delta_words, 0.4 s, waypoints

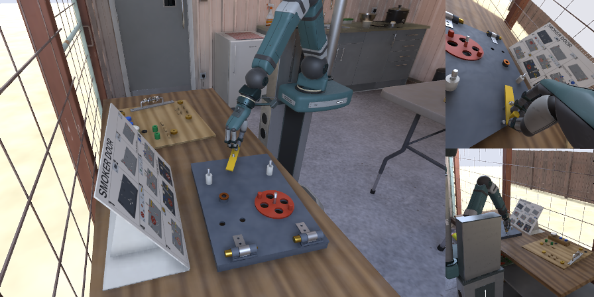R 53 495 810, 0 100 0, -68 0 -73, 6, tips 16 34 124, 24 56 126, 7 54 125. Base. Camera 581, 1 53 85, 100 -1 0

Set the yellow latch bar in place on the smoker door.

R right 12 down 17 near 5 ccw 1 close 6t501504499i498494498m500499500 B500500500
